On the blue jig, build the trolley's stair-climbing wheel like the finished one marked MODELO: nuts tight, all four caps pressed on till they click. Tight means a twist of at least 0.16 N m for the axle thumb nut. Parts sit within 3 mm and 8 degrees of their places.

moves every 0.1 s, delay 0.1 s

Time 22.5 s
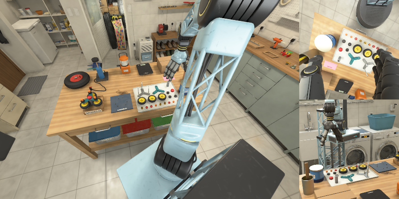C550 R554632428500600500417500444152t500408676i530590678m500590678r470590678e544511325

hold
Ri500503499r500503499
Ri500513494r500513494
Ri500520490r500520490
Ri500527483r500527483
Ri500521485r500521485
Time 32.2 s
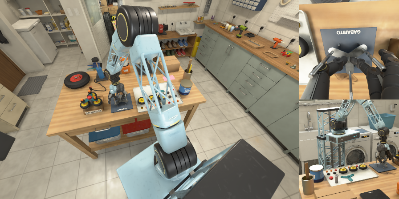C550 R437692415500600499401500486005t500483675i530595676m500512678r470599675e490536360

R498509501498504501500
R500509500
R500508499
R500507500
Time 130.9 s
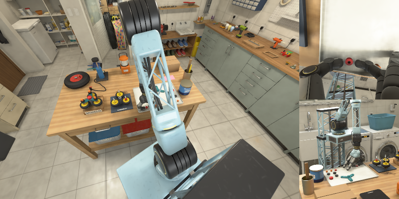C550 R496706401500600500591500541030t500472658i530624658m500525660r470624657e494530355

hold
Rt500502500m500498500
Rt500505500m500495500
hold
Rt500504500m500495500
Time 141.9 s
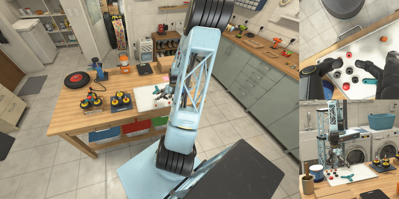C550 R547695414500600500404500527030t500472657i530617663m500526660r470625657e544527355

Ri500505496
R500501500i500504496
R500508499
R501515499
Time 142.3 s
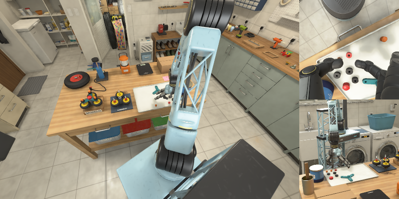C550 R547696414500600500404500527030t500472657i530623659m500526660r470625657e545528356

R501519499
R500518499i500501499
R500515500
R500511500
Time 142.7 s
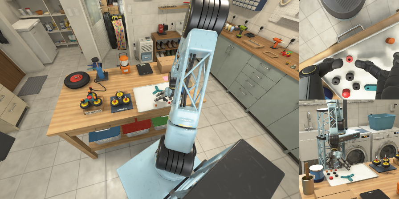C550 R547704414500600500404500527030t500472657i530624657m500526660r470625657e545532361

R500506500
hold
hold
Rt500502500m500499500
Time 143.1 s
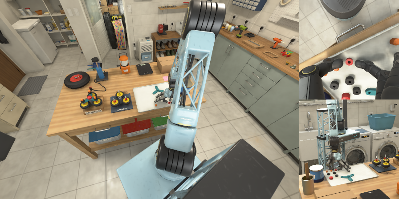C550 R547706414500600500404500527030t500472657i530625657m500526660r470625657e545533363

Rt500505500m500495500
hold
Rm500495500
Rt500503500m500495500
Rm500495500
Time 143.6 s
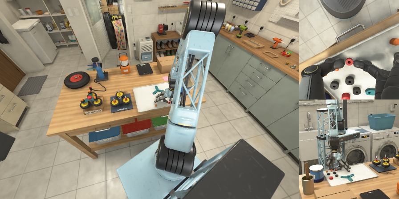C550 R547706414500600500404500527020t500476658i530625657m500520660r470625657e545533363

Rt500503500m500495500
Rt500504500m500495500
Rt500499500m500499500
Rt500501499i500497503m500497498r500497502
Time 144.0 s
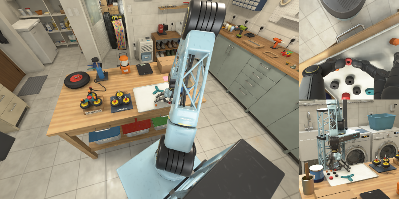C550 R547706414500600500404500527015t500478658i530625657m500516661r470625657e545533362

Rt500502498i500494505m500496497r500493506
R500499500t500504498i500493506m500495497r500493506
R500496500i500492506m500496499r500494505
R500495500i500492506m500496499r500492506
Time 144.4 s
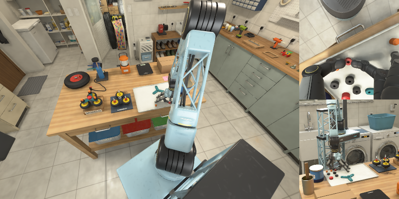C550 R547705414500600500404500527013t500479657i530618663m500515659r470617663e545532362

R500493500i500492506m500495498r500492506
R500487500t500504498i500492505m500493497r500492505
R499479500t500505498i500492505r500492505
R496466500i500492505m500492497r500492505
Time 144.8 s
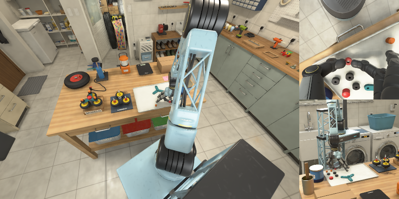C550 R547699414500600500404500527013t500479658i530608670m500515660r470608670e545529358

R491456501i500492505r500492505
R482453502i500492504r500492504
R474456503
R464463505i500496502r500496502
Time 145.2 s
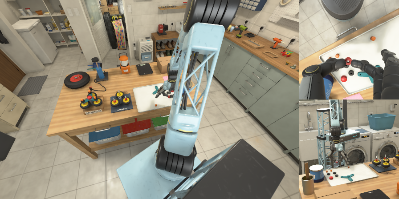C550 R540680415500600500404500527012t500479658i530598675m500515660r470598675e540519344

R456471506i500497501r500497501
R451481506
R449489507
R447496507
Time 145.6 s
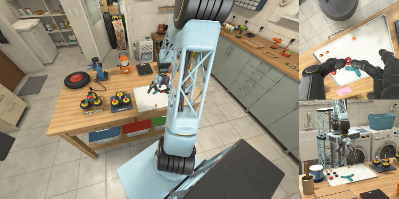C550 R519671418500600500404500527012t500479658i530595676m500515660r470595676e530516340

R446500507
R446501507
R446501506
R447502507
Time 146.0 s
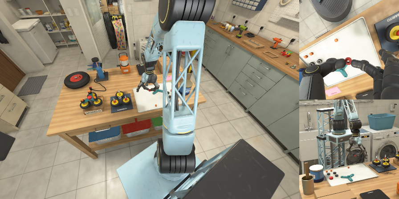C550 R496671421501600500404501527012t500479658i530595676m500515660r470595676e521518344

R447502507
R447501507
R447501506
R447502506
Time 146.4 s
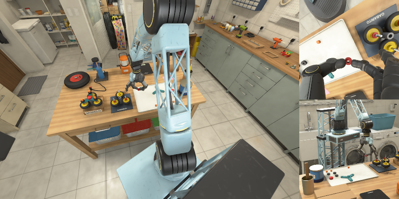C550 R473671424501600500404501527012t500479658i530595676m500515660r470595676e511522349

R447502507
R449502507
R451502506
R454503506
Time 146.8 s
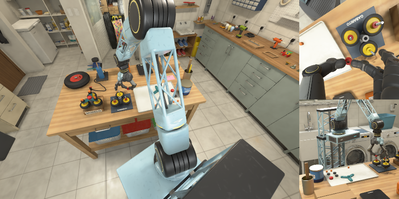C550 R450672427501600499404501527012t500479658i530595676m500515660r470595676e500528354

R457504505
R465505504
R475504503
R488503502
